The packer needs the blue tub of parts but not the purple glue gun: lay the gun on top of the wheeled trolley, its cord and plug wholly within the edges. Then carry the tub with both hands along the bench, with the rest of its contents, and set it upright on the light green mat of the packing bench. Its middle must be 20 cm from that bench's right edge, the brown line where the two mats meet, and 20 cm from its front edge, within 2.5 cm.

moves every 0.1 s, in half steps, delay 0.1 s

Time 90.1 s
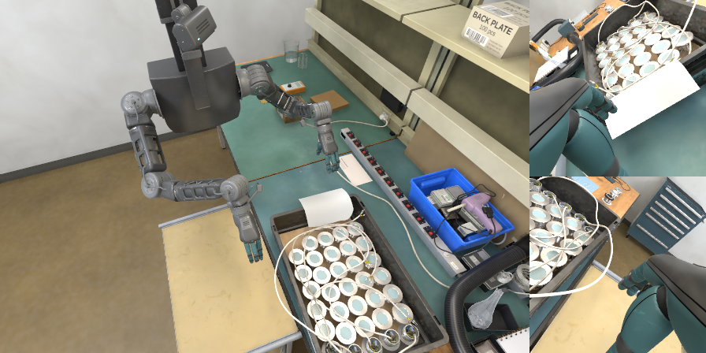C549 R483727368500600500534500406096t515488623i521606624m504606625r487607622e393706421 L557730467500600501467499594096t515512623i521394624m504394625r487393622e525724564

hold
Re494488490
Re482470475
Re475456465
R500500500e475450465
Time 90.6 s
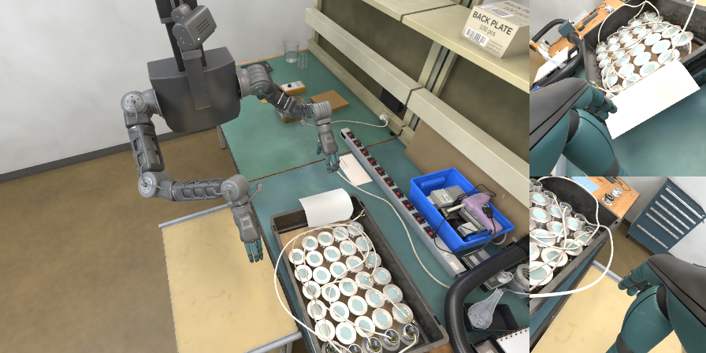C549 R483727368500600500534500406096t515488623i521606624m504606625r487607622e391704419 L557730467500600501467499594096t515512623i521394624m504394625r487393622e525724564

Re478446468
Re480442469
Re481440472
R498500499e488454480
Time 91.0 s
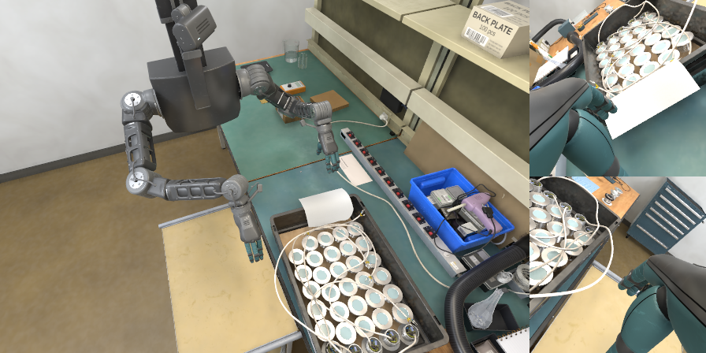C549 R483727368500600500534500406096t515488623i521606624m504606625r487607622e387693412 L557730467500600501467499594096t515512623i521394624m504394625r487393622e525724564

Re494474490
hold
hold
hold
R475496501500504500500t500506501i500494501m500493500r500493500 L486494475500506496500t500494501i500506501m500507500r500507500
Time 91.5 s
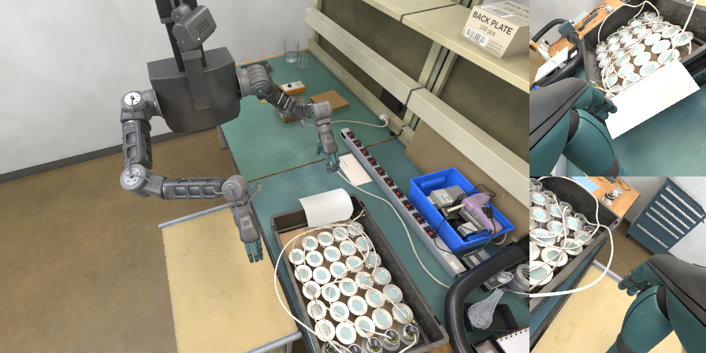C549 R483727368500600500534500406096t515488623i521606624m504606625r487607622e385687409 L557730467500600501467499594096t515512623i521394624m504394625r487393622e525724564

R450490501500508500500t500512501i500488501m500488500r500488500 L470490449498512490500t500489501i500512501m500512500r500512500
R424486499500510500500t500512501i500486501m500488500r500488500 L455484421496516487500t500488501i500514501m500512500r500512500
R412482500500512500500t500512500i500489500m500488500r500488500 L448482408495520484500t500487500i500511500m500512500r500512500
R405482501500514500500t500507501i500497500m500498500r500494500 L443478401496522482500t500488500i500511500m500512500r500512500
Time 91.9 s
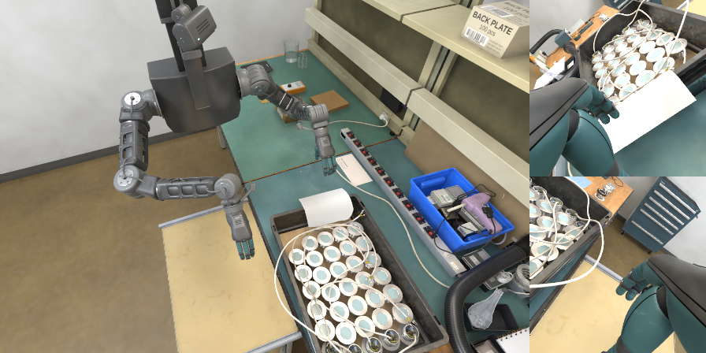C549 R475725368500600500530500404081t515499624i521594626m504595625r488596622e378688408 L553728458505600499473502596082t515502624i521406626m504405625r487404622e530723560

R402480501502514501500t501526499i500487500m500492500r500495500e418492498 L441478400496522482500t500488500i500511500m500512500r500512500
R401482500502514501500t500507500i500497500m500498500r500498500 L439480401496522482500t500488500i500511500m500512500r500512500e545488408
R398480501500516500500t501521497i500488499m500492499 L433482402494524481500t500487499i500506499m500503499r500505500e530496403
R397480503500516500500t499488500i500505500m500500499 L427484406493524483500t500498500i500504500m500504500r500504500e515502402
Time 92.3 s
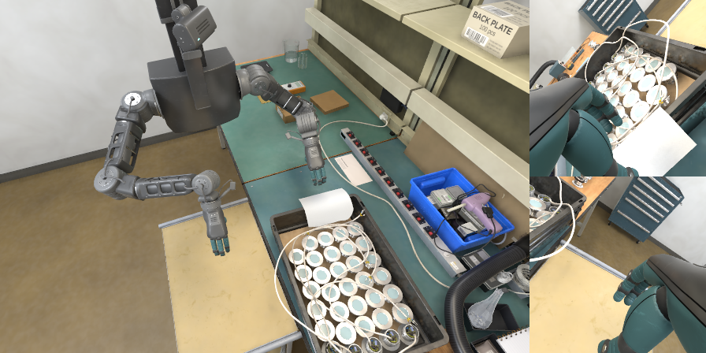C549 R455722369500600500520500402052t516518625i521582626m504587625r488588622e361687408 L542724438518598495489507599053t515487624i521420626m504419625r488419622e542720544

R395482502502516501500i500505500m500501500 L422486410493524483500t500495500i500505500m500503500e501506402
R396480500502516501500 L418486415493524483500t502479495i500515497m500509498e490510402
R395480502502516501500 L413488419493524483500t500494499i500503499m500502499e480512404
R394480501499516502500 L411490425492524485500t500507501i500495501m500498501
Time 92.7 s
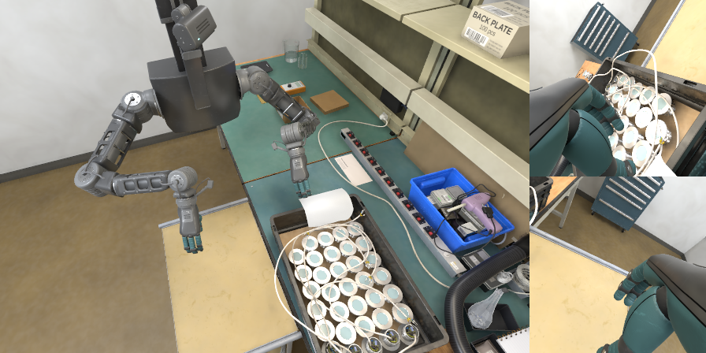C549 R434718369500600500509500400064t515508625i521586626m504587625r488588622e343685412 L527721420529595487506511599034t515476624i521429625m504425625r488423622e543720523

R394480501499516502500 L406492429492524485500
R394480501500516500500 L402494433492524485500i500495501
R395480502502514501500 L399496439492524485500
R395480502502514501500 L395498446492524485500
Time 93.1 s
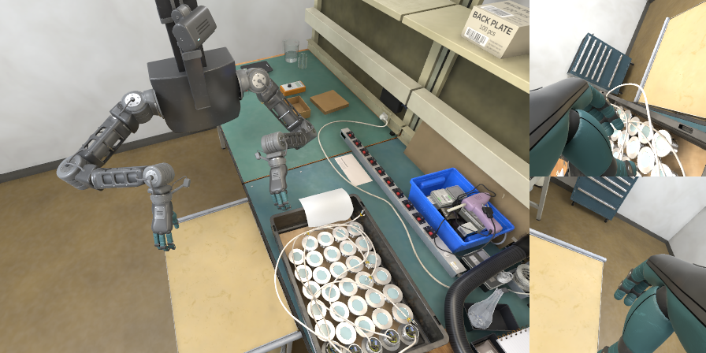C549 R413713369500600499498499400066t514506625i521587626m504587625r488588622e326682419 L508719404536590477524515596043t515482625i521424626m504423626r488423622e537722506

R397480503500514500500 L394500452493524487500
R398480501500516500500e430460556 L391500457493524487500
R400482502502516501500 L390500461491522486500
R402480501500516500500 L388502464490522488500
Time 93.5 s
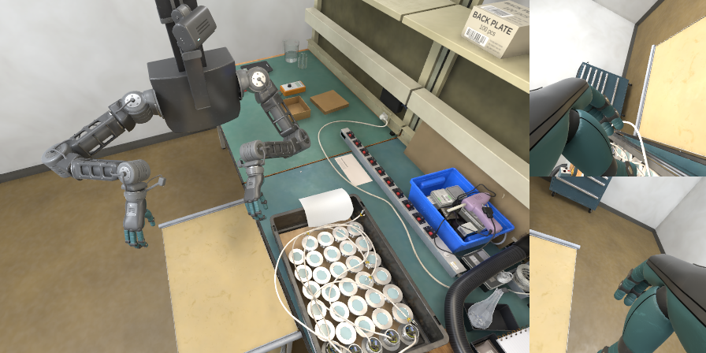C549 R392709370500600500487500401066t514506625i521587626m504587625r488588622e311676430 L487718394540585467541516590044t515483625i521424626m504423626r488423622e528723492

R402482501500514500500 L386504468492522489500
R402482501500514500500 L387506471492522489500
R402480501500514500500 L387504471490522488500
R402480501500514500500 L387504471492522489500
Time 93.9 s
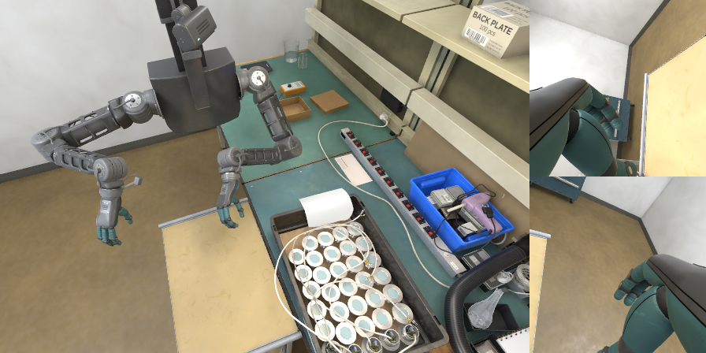C549 R372706370500600500477500403066t514506625i521587626m504587625r488588622e300667442 L464718387542579455556517581044t515483625i521424626m504423626r488423622e518723482

R404482502502514501500 L386504473492522489500
R402482501502516501500 L387504471492522489500
R405482501500516500500 L389504470492522489500
R414482501500512500500 L400504475492520489500
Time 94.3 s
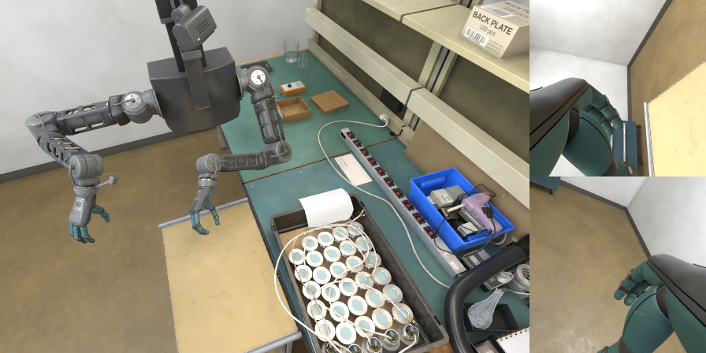C549 R353702371500600500467500405066t514506625i521587626m504587625r488588622e293659456 L441719381540573445568516571044t515483625i521424626m504423626r488423622e505721474

R429486502500510500500 L416504479493516492500e464474466
R459492501 L452502489e485476477
L483500494498504499500
R500500500
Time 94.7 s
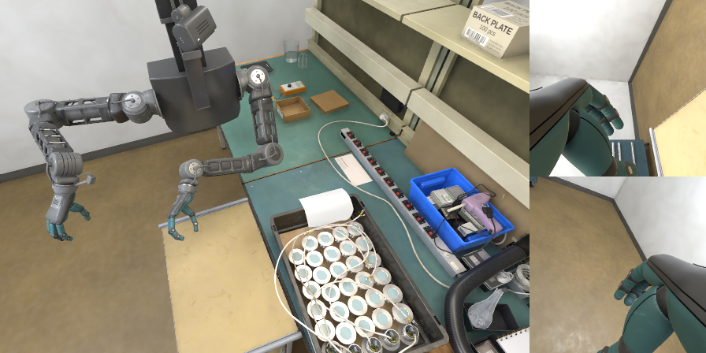C549 R338699371500600500461500408066t514506625i521587626m504587625r488588622e291654465 L424719376538568438577514563044t515483625i521424626m504423626r488423622e497716467

hold
hold
Re498512499
R501498498e499514497 Le499504497
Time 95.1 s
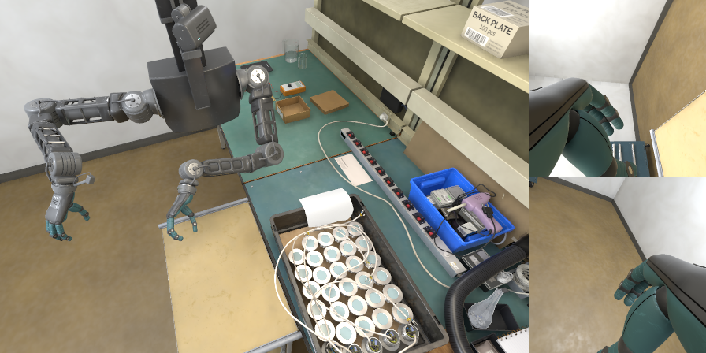C549 R338699371500600500461500408066t514506625i521587626m504587625r488588622e290654466 L424719376538568437577515562044t515483625i521424626m504423626r488423622e497716467

Re501516498 L502498501e498508495
Re501520498 Le497514492
Re501528498 Le498516490
Re500534496 Le497520489
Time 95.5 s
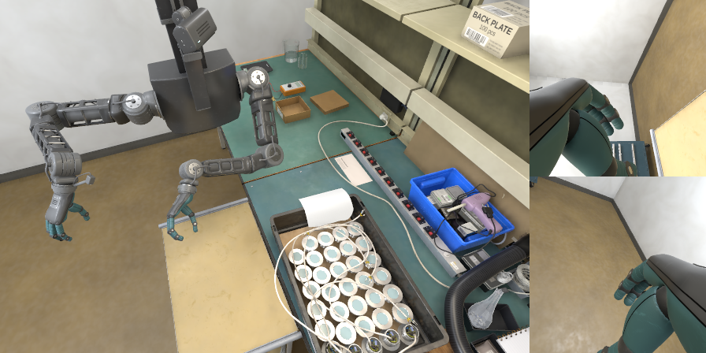C549 R338699371500600500461500408066t514506625i521587626m504587625r488588622e291657465 L424719376538568437577515562044t515483625i521424626m504423626r488423622e497717466

R500498500e501538494 Le495522488
Re501544494 Le494524486
Re503548490 Le495524484
Re504550488 L500498500e495526484
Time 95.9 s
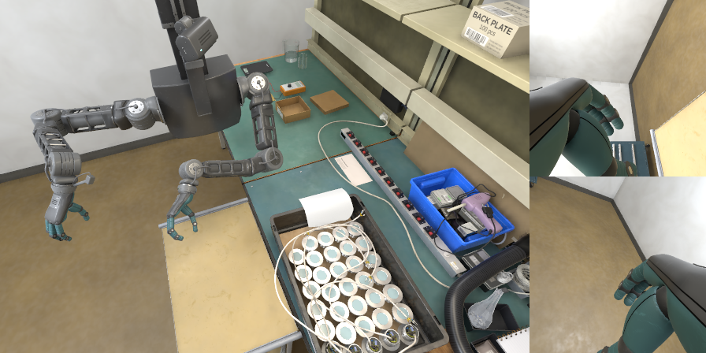C549 R338699371500600500461500408066t514506625i521587626m504587625r488588622e291664464 L424719376538568437577515562044t515483625i521424626m504423626r488423622e497722464

R500498500e503550486 Le492526485
Re503550486 Le492526485
Re504550484 Le492524485
Re505548482 L500500500e493522487
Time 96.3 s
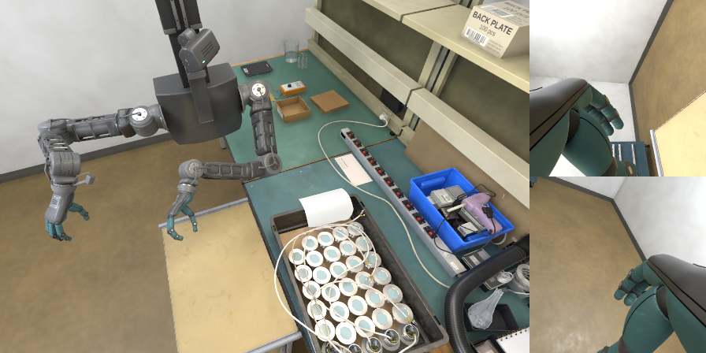C549 R338698371500600500461500408066t514506625i521587626m504587625r488588622e291674462 L424719376538568437577515562044t515483625i521424626m504423626r488423622e495727461

R500500500e505544482 Le493520487
Re506538485 Le494518490
Re505532487 L500502500e496516491
R500500500e504526488 Le497512494
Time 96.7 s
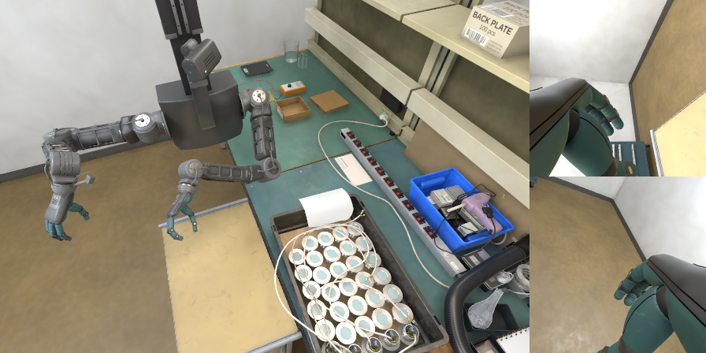C549 R338699371500600500461500408066t514506625i521587626m504587625r488588622e292683459 L424719376538568437577515562044t515483625i521424626m504423626r488423622e494732458

Re502520492 L500502500
R500502500
hold
hold
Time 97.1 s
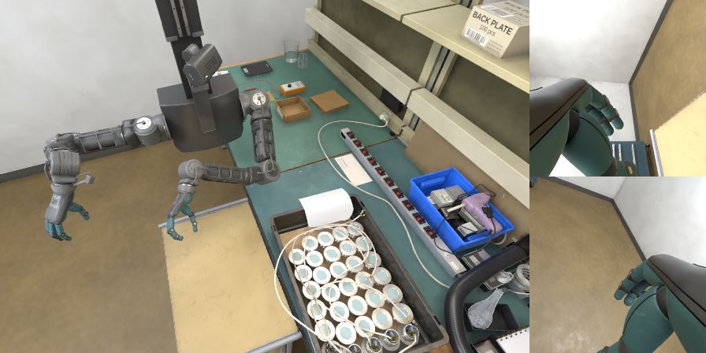C549 R338699371500600500461500408066t514506625i521587626m504587625r488588622e293687457 L424719376538568437577515562044t515483625i521424626m504423626r488423622e494733457

hold
hold
R500500500 B500502504
B500504511
B500508519
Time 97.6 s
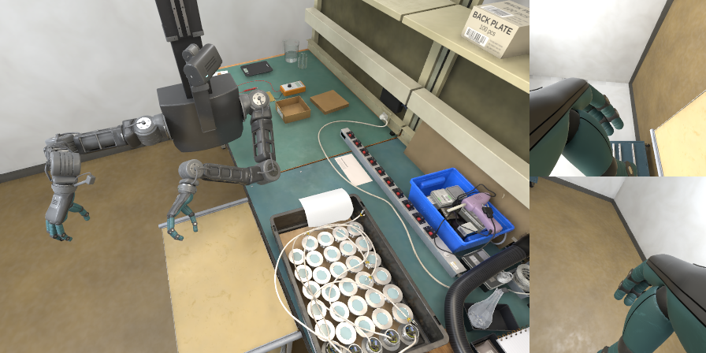C549 R339699370500600500461500408066t514506625i521587626m504587625r488588622e293687457 L425719376538568437576515563044t515483625i521424626m504423626r488423622e494733458

B500512527
B500516535
B501519543
B502522550
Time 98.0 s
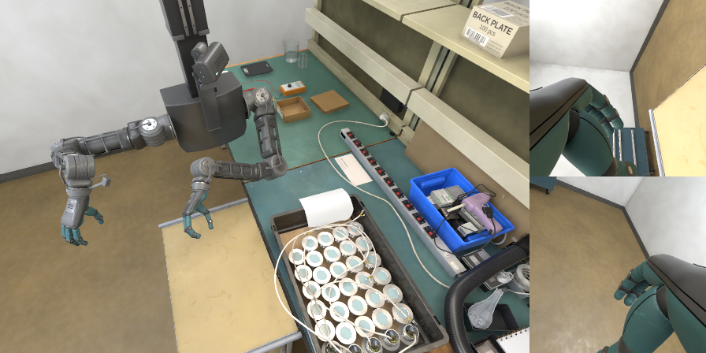C549 R360699365500600500470500404066t514506625i521587626m504587625r488588622e306687446 L445719379544568441570515570044t515483625i521424626m504423626r488423622e505733467

B503526556
B504530563
B506533569
B508536574
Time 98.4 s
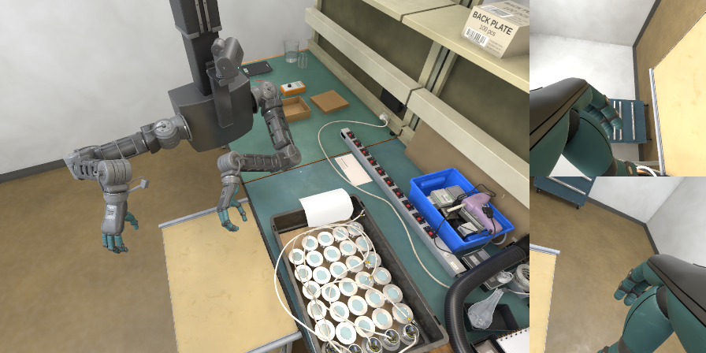C549 R392699360500600500485500401066t514506625i521587626m504587625r488588622e323687434 L474719386552568448559515579044t515483625i521424626m504423626r488423622e519733479

B511539578
B514541582
B517542585
B520543588
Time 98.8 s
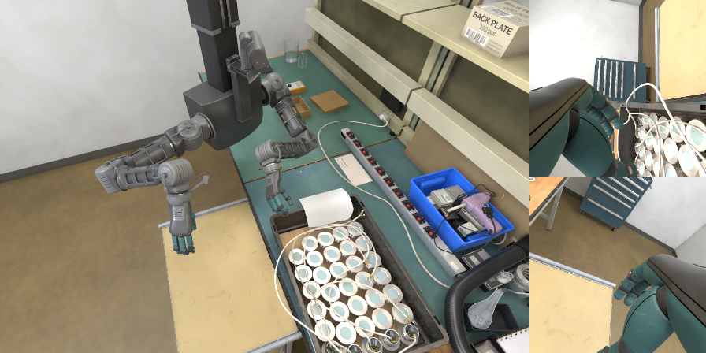C549 R444699359500600500507501400066t514506625i521587626m504587625r488588622e360687417 L519719402562568461540515590044t515483625i521424626m504423626r488423622e541733503

B524543589
B527542590
B529540590
B531538590
